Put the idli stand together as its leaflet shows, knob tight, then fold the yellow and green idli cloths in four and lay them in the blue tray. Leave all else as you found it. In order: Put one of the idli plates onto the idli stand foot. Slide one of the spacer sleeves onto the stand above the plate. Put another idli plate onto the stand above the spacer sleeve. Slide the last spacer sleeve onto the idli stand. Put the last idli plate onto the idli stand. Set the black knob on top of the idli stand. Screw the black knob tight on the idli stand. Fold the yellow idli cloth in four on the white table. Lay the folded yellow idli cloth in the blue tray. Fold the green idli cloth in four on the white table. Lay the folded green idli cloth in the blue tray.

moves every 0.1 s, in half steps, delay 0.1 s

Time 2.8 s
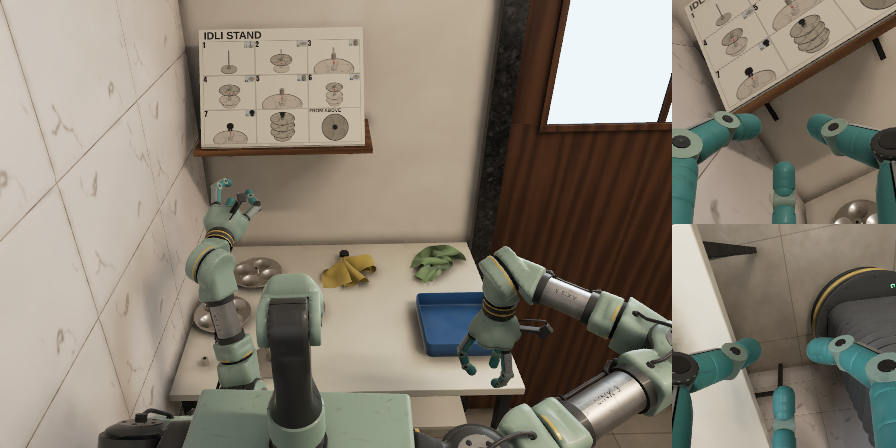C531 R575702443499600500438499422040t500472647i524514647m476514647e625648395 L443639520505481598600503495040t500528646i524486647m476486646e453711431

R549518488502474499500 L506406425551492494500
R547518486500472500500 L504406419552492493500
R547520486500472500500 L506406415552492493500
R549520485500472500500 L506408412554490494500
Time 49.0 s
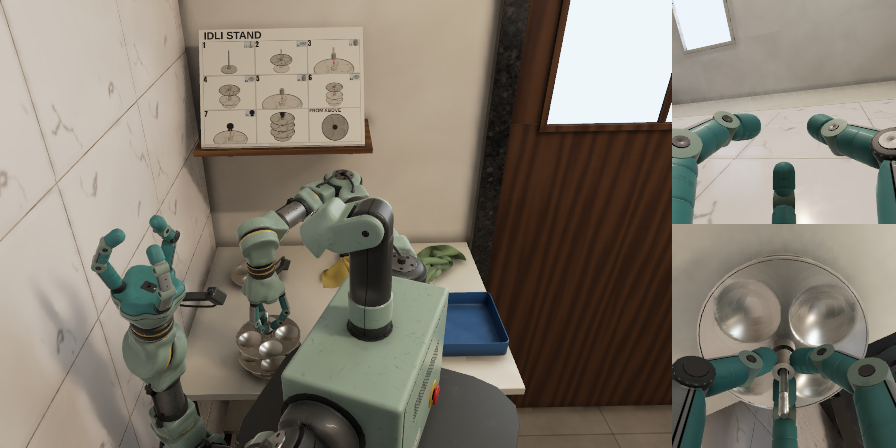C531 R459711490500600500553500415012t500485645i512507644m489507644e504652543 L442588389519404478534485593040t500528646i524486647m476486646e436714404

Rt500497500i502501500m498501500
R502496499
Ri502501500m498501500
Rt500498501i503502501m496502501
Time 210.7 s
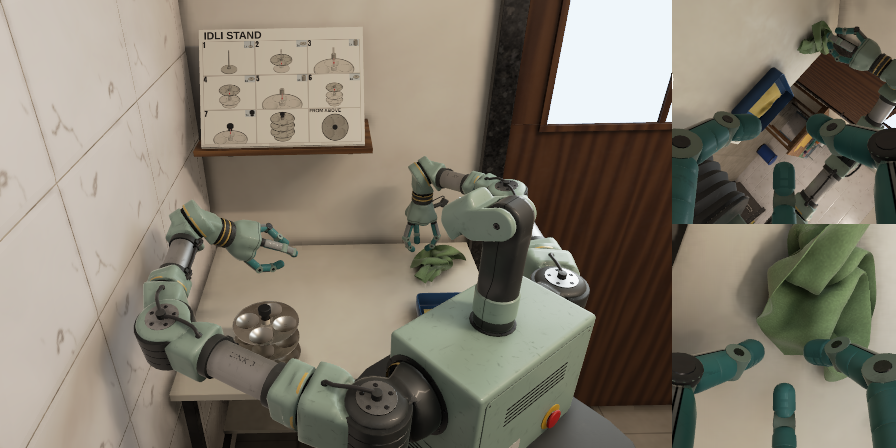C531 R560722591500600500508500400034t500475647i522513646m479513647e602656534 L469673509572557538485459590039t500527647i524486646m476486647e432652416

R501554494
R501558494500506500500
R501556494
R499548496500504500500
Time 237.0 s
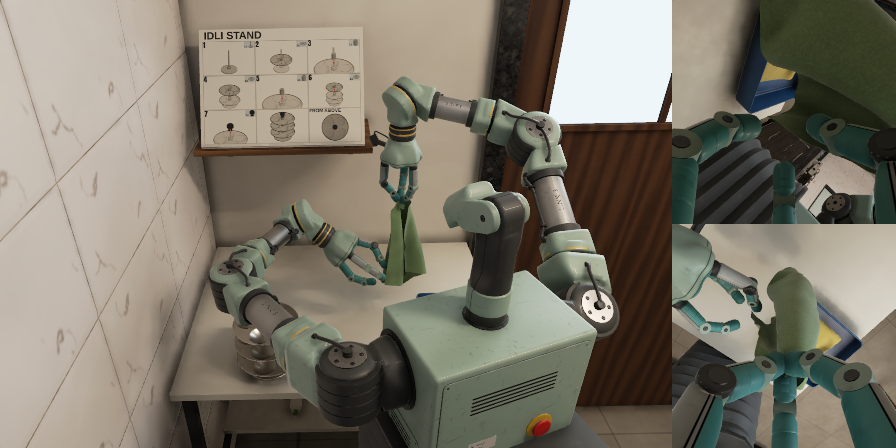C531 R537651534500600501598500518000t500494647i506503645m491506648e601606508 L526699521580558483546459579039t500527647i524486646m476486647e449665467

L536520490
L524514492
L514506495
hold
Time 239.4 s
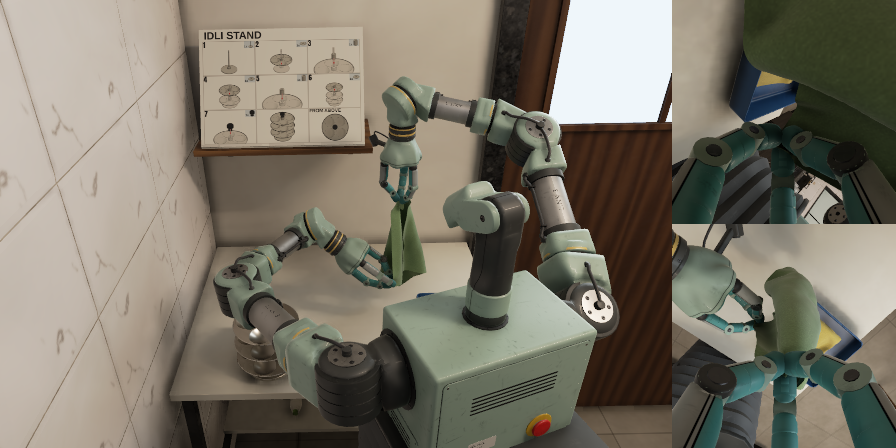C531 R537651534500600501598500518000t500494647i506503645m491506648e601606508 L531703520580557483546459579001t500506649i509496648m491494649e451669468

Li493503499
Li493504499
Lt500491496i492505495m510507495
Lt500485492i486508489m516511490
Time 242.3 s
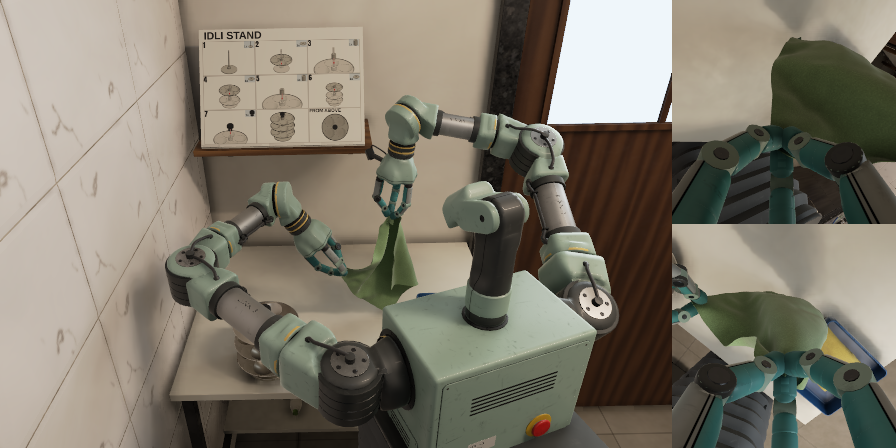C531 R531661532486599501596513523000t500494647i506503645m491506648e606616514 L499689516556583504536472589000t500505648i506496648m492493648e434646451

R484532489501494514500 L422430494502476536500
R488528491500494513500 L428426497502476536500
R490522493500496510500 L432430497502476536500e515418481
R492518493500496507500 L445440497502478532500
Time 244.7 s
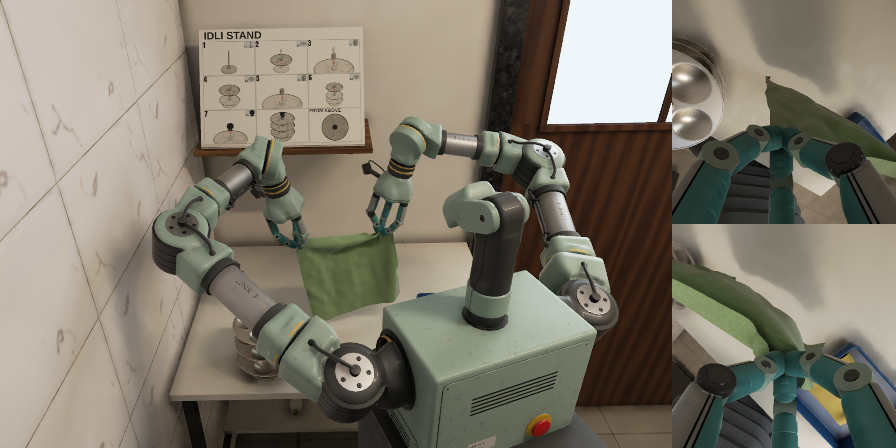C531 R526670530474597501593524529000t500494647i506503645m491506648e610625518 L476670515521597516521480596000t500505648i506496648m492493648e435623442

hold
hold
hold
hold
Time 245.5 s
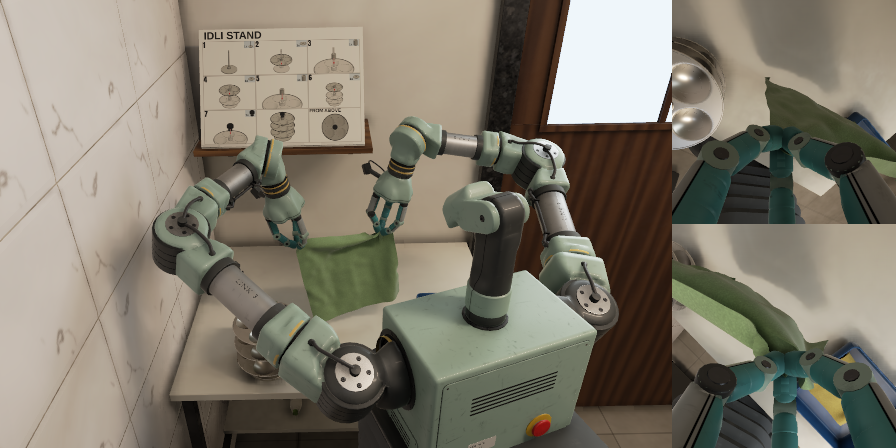C531 R526670530474597501593524529000t500494647i506503645m491506648e610625518 L476670515521597516521480596000t500505648i506496648m492493648e435623442

hold
hold
hold
hold
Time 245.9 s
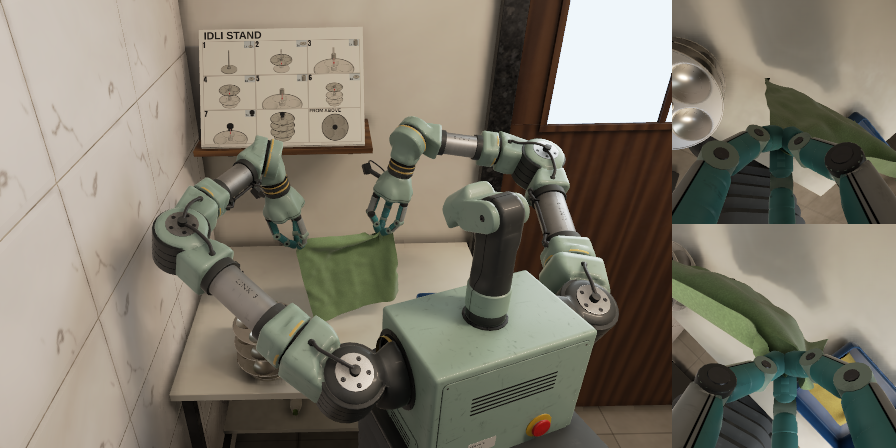C531 R526670530474597501593524529000t500494647i506503645m491506648e610625518 L476670515521597516521480596000t500505648i506496648m492493648e435623442

hold
hold
hold
hold
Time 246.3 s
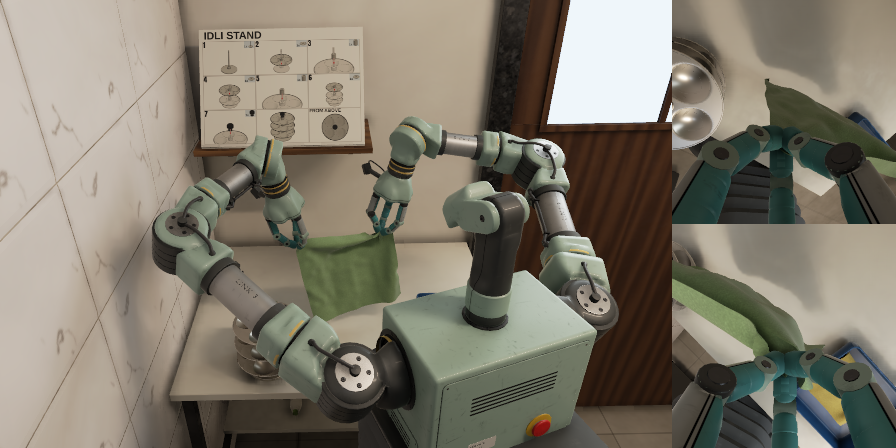C531 R526670530474597501593524529000t500494647i506503645m491506648e610625518 L476670515521597516521480596000t500505648i506496648m492493648e435623442

hold
hold
hold
hold
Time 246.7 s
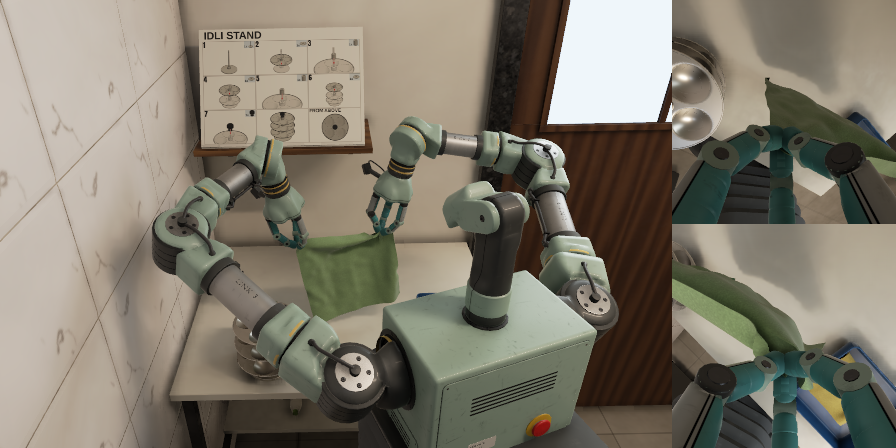C531 R526670530474597501593524529000t500494647i506503645m491506648e610625518 L476670515521597516521480596000t500505648i506496648m492493648e435623442

hold
hold
hold
hold
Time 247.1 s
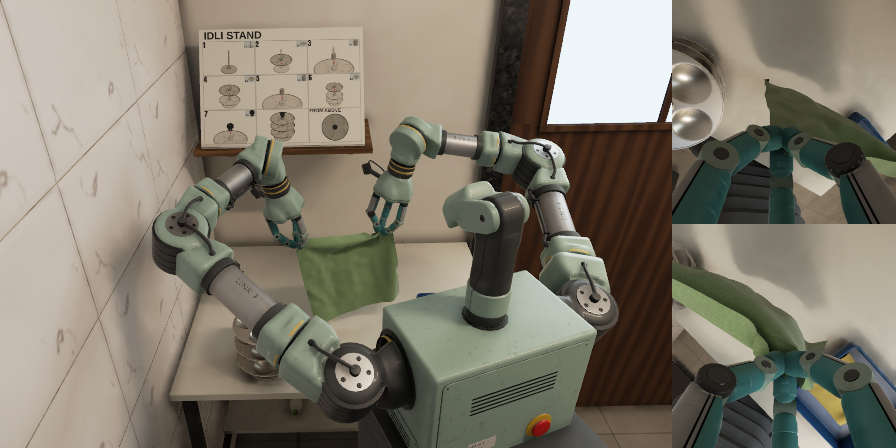C531 R526670530474597501593524529000t500494647i506503645m491506648e610625518 L476670515521597516521480596000t500505648i506496648m492493648e435623442

R504516492 L504508495
R506538488e504534512 L505520494
R507560482 L506532491
R507570482 L504538492
R505576486 L502540496
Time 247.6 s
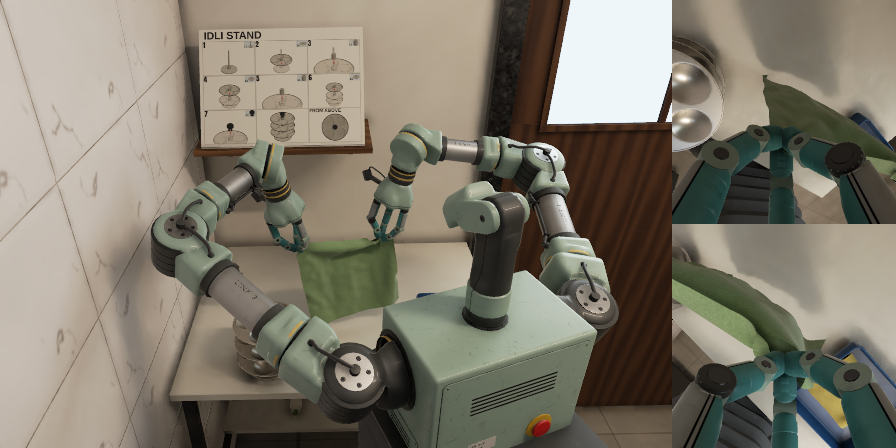C531 R527676528474597502593524528000t500494647i506503645m491506648e611631520 L477673514521597516521480596000t500505648i506496648m492493648e434626442

R502574499 L499542508
R495558529 L491534534501500502500
R483538561503500500500 L483528563
R478526583506500501500 L478524580
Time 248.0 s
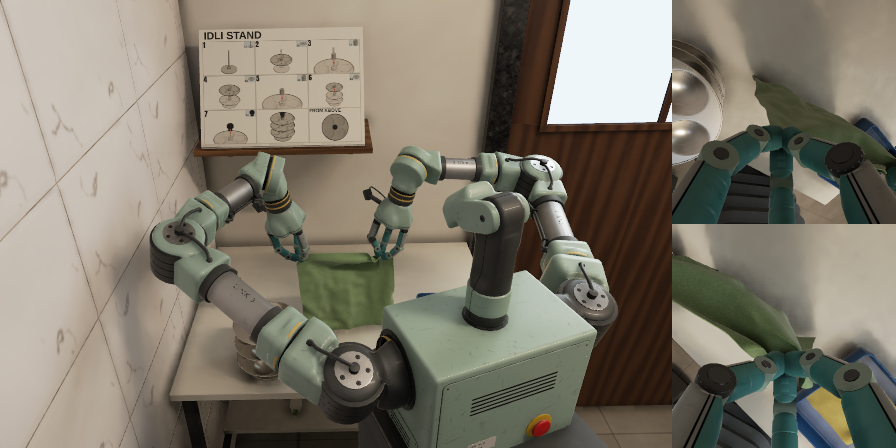C531 R527687528474597502593524529000t500494647i506503645m491506648e612636521 L476679516521597516521480596000t500505648i506496648m492493648e433629443

R474526591510502503500 L476528587504500502500
R477532588515502503500 L476538587510498503500
R478538583521504504500 L476548584515498506500
R478546577526502505500 L476560581519496508500
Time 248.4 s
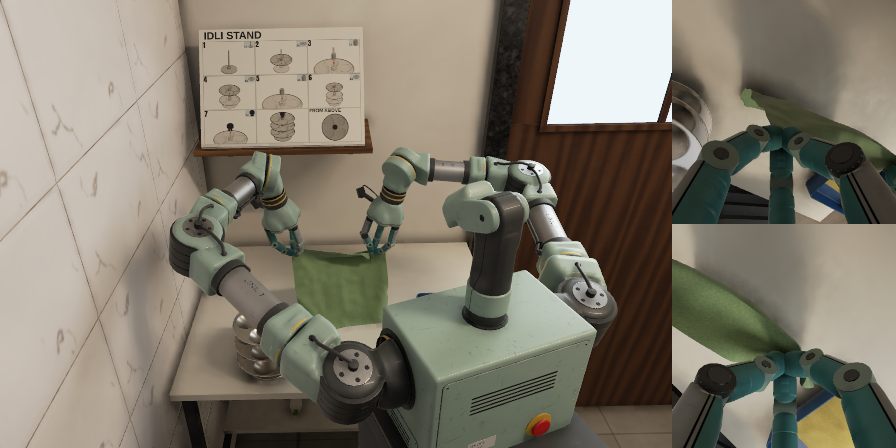C531 R522692543473596505593524529000t500494647i506503645m491506648e607639522 L472685530520596517521479595000t500505648i506496648m492493648e439632452

R479552574529504505500 L478566580521498511500
R480560573529504505500 L478572577521496511500
R479562571529504505500 L480576579521498511500
R479564569531504504500 L478580577520496510500
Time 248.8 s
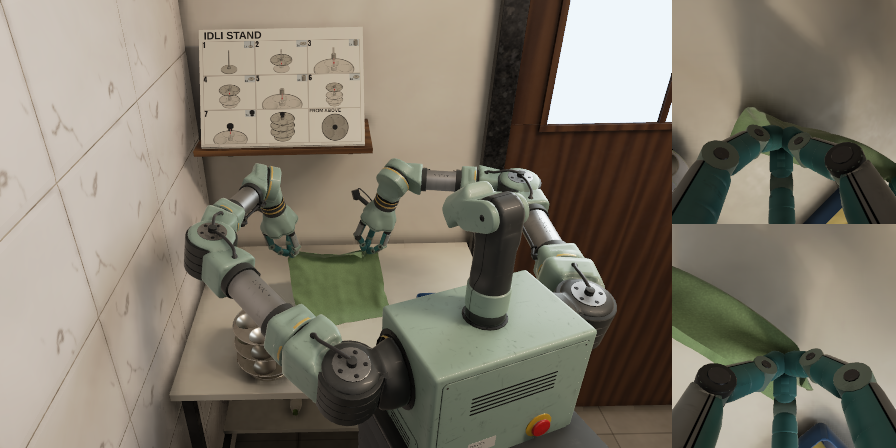C531 R518701556471594520593522531000t500494647i506503645m491506648e603645523 L468695544515595527521470593000t500505648i506496648m492493648e443640459

R481566567531504504500 L480582576517498509500
R480566566531504504500 L479582574516496511500
R481564565528504504500 L481580570516496511500
R484556555524502502500 L483570561514498509500
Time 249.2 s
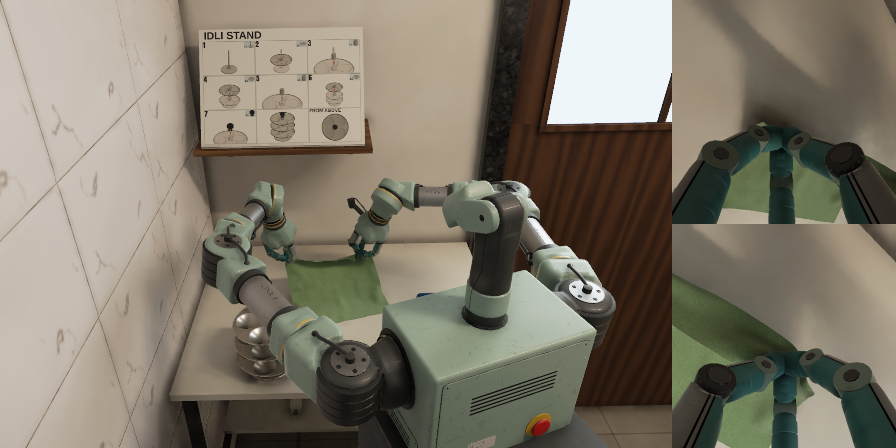C531 R515712569470588536593519532000t500494647i506503645m491506648e599653523 L464709558509593536522462590000t500505648i506496648m492493648e448650466

R487544543520502503500 L488554547513498507500
R494526525 L492532529
hold
hold
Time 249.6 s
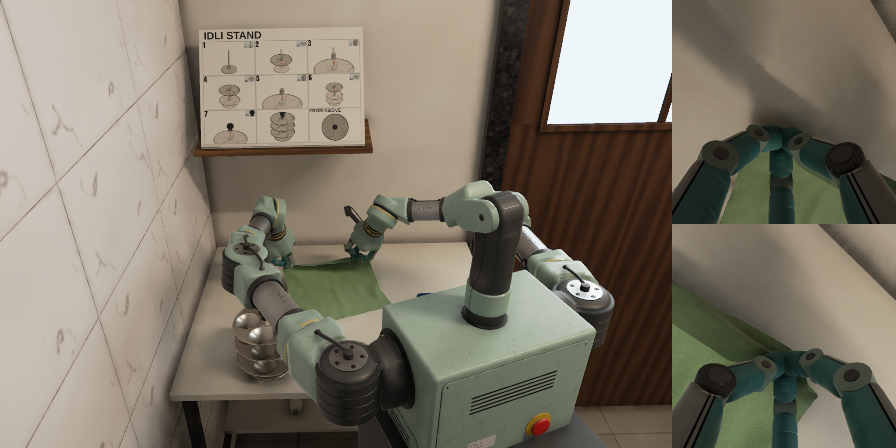C531 R512721578470583546593516532000t500494647i506503645m491506648e595660523 L461720567505590543522457588000t500505648i506496648m492493648e455658471

hold
hold
hold
hold
hold
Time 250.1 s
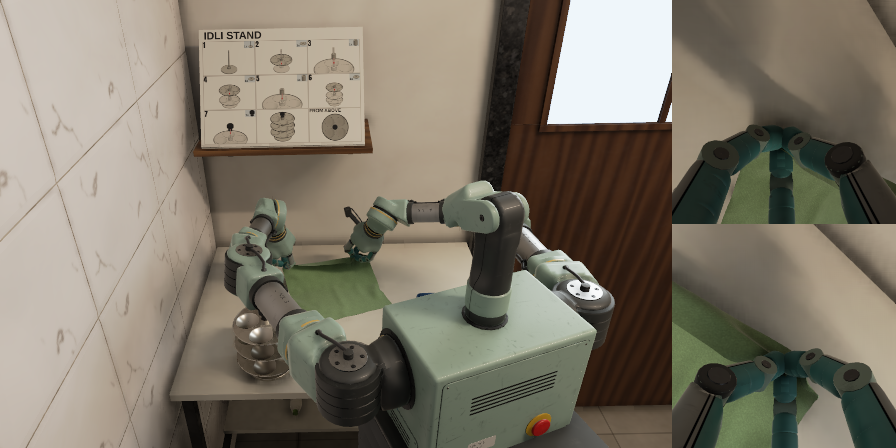C531 R512721578469583547593516533000t500494647i506503645m491506648e595661523 L461720568504590543522457587000t500505648i506496648m492493648e456659471

L501496494
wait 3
R506490491493500500500 L512490476494500499500
R511484481484498499500 L520484454486500498500
R518476474476496498500 L531478431479502496500
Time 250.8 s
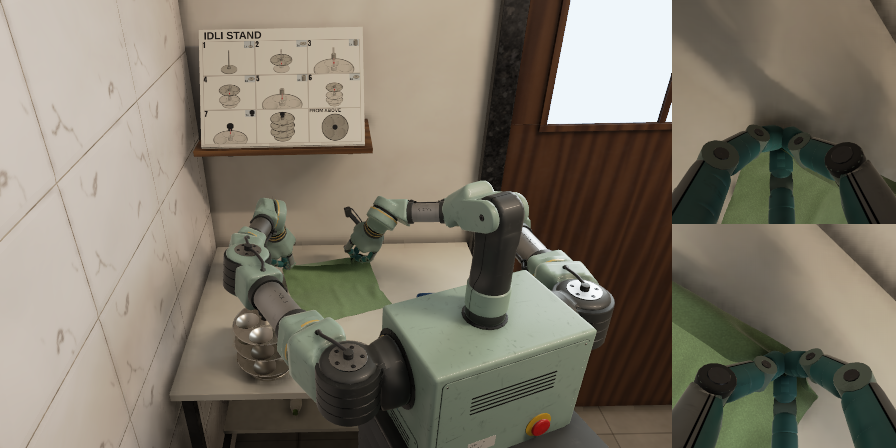C531 R512721578469584545593517532000t500494647i506503645m491506648e595660523 L461720566505591542522458588000t500505648i506496648m492493648e455659471

R520474467470496497500 L536478419475502494500
R522478463468496497500 L538482415472502493500
R522490460466496496500 L540492414472502493500
R523506455467496493500 L538510418475502494500
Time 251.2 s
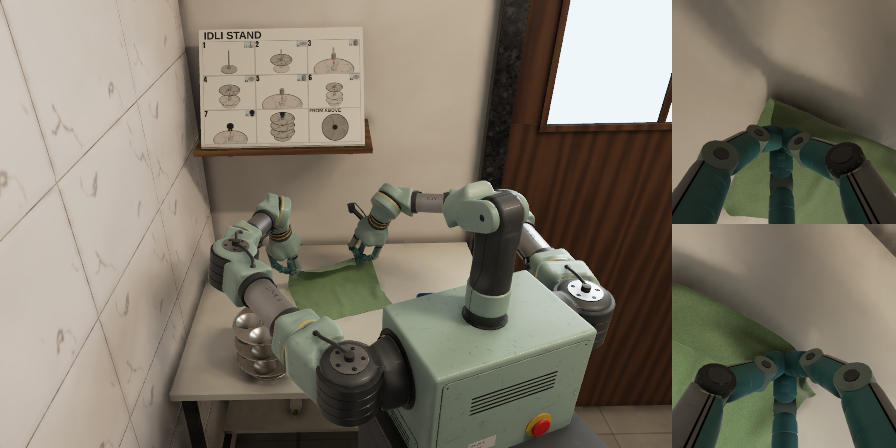C531 R516717572470590530593521531000t500494647i506503645m491506648e597657523 L467717554508595530522469593000t500505648i506496648m492493648e450653467

R526524448469496489500 L536530422478502494500
R527540439471496485500 L531544429481502495500
R527550437472498483500 L529550435485502497500
R525550441476498485500 L525548443488502497500
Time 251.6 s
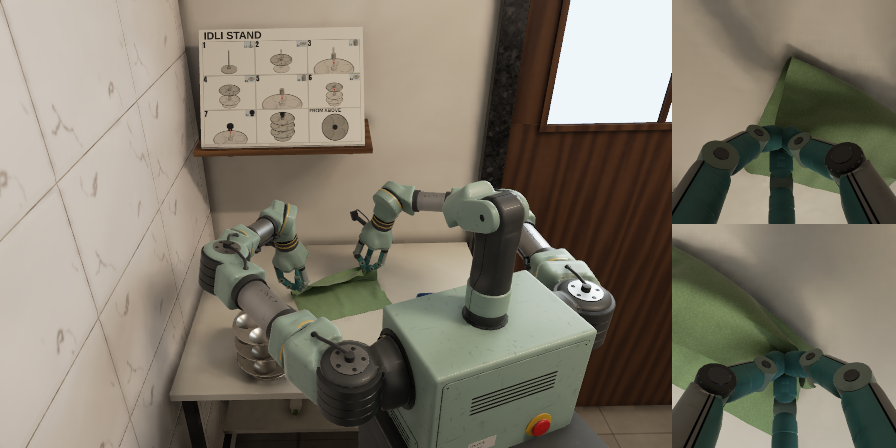C531 R520722563475596513593520530000t500494647i506503645m491506648e597657523 L473722541511598518522480596000t500505648i506496648m492493648e446652464

R524546449483498488500 L522544450490502500500
R520542454486498488500 L520540457490500500500
R520538460487500490500 L520536460491500502500
R518536461487500490500 L519534463493500500500
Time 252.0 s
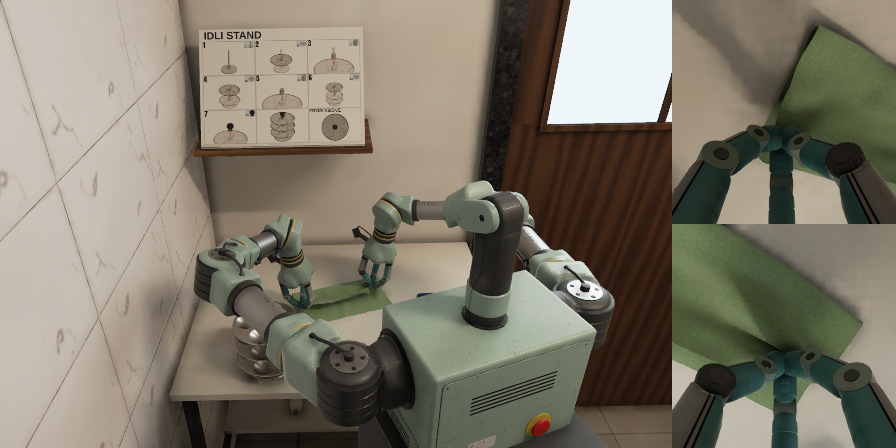C531 R523730555482598503594516529000t500494647i506503645m491506648e598660523 L476730533511599512523486596000t500504648i506496648m492493648e444655462

R516532465490500493500t500513493i486492491 L516530465493500500500t500482490
R511520474t500506495i492496494m512492491 L511520474t500491493i489507491m512510491
R506508485496500498500t500493499i505503499m499499497 Lt500507497i503499496m499502496
Rt500484500i513508501m491505499 Lt500516499i512493499m489496499
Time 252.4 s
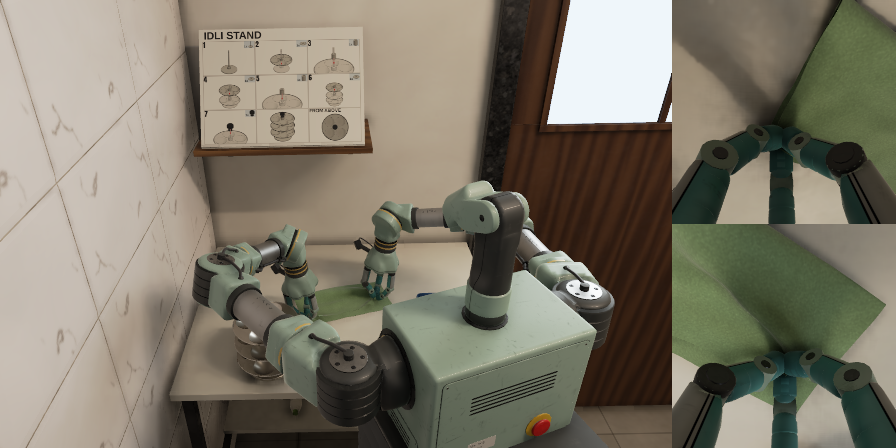C531 R526735550486599497595514528000t500494646i506503645m491506647e598663523 L478735528511599508523490597000t500505648i507497647m492493647e443658461

Rt500484501i514509502m489506500 Lt500514499i514491500m488494500
Rt500489501m490506501 L502498499t500513500m489494501
Ri505503501m495503501 Lt500506500i505497501m495498500
Rt500499500 Lt500502500
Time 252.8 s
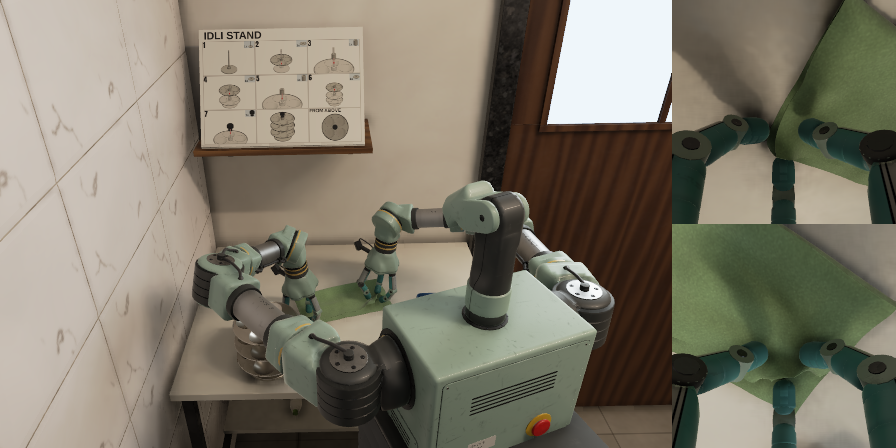C531 R526736549486599497595514528029t500477647i519511646m481511646e598663523 L478735528511599508523490597029t500522646i519489646m481488646e443658461

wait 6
R500468497t500492500i507504500m493504500 L502470499t500505501i504497500m496497501
R498440497502498499500t500486500i512507500m488507500 L502442499
R482422499509488498500 L500406497t500504500m497498500
R464428500515476496500 L502386496
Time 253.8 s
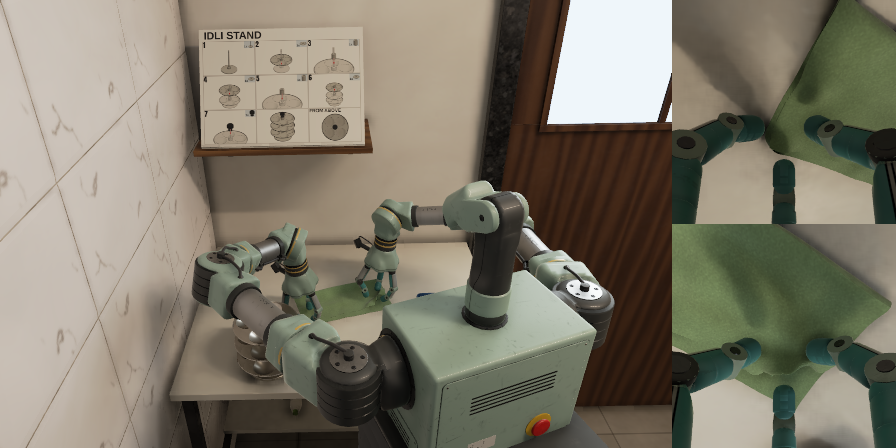C531 R526732549486599497595514528044t500469647i526515647m474515647e598660523 L478732528511599508522490597037t500527647i523487647m477487647e443656461

R446450501522466496500 L498372497500502500500
R440472503526462495500 L490370497498506501500
R436488501528460494500 L467380500498516504500
R434494503528460494500 L444394500496528508500
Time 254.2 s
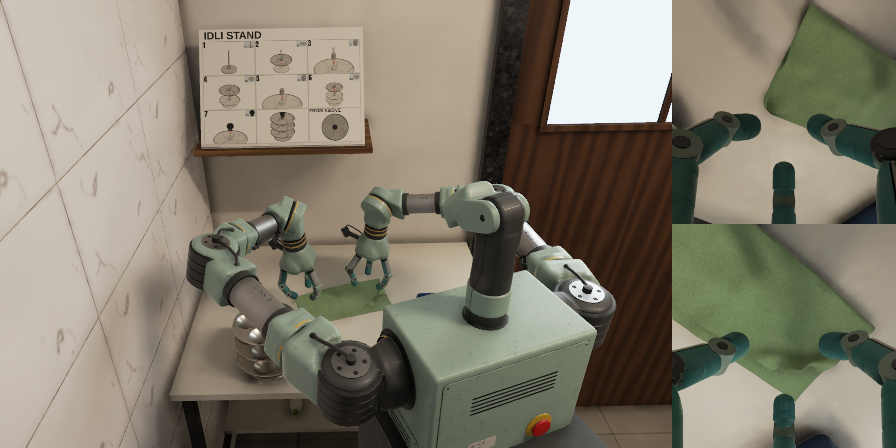C531 R518723550489599505590508544058t500463647i532519647m468519647e591653522 L478713528511599508524490597040t500528646i524486647m476486646e442644459

R434494503529460495500 L424410500496536511500
R434496503529460495500 L416420499495540514500
R434494503529460495500 L414426500495542514500
R438494502526460495500 L417430500495542514500
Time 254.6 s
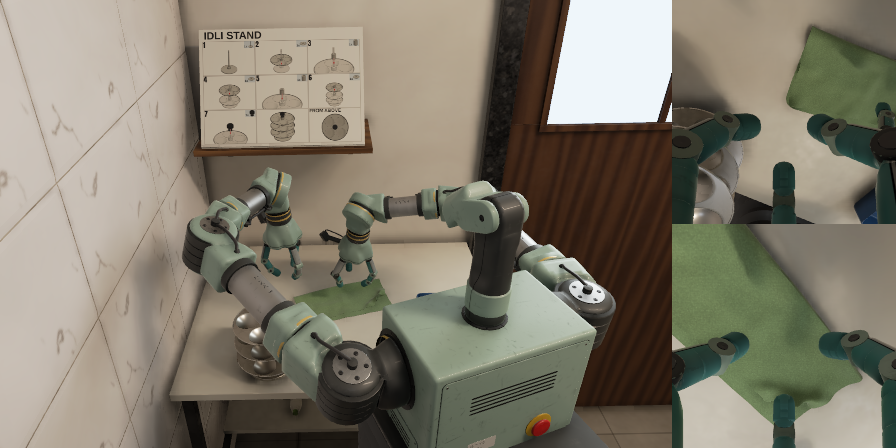C531 R506722551489597520575495566058t500463647i532519647m468519647e578651519 L465696528506600504543494590040t500528646i524486647m476486646e444632457

R448494502525466496500 L430440501494536512500
R460496500519474498500 L447454500496528508500
R477498500512484499500 L469472499498518507500
hold
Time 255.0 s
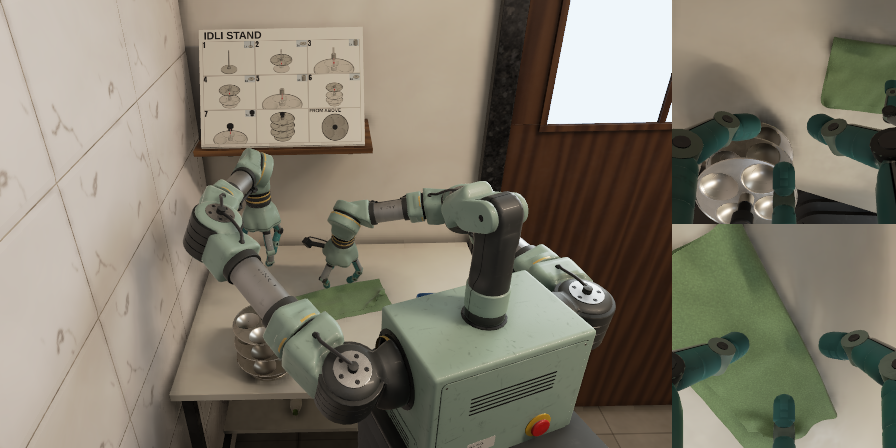C531 R497722552487595530562484577058t500463647i532519647m468519647e572651517 L454687528501600501559499581040t500528646i524486647m476486646e446627457

hold
hold
hold
hold
hold
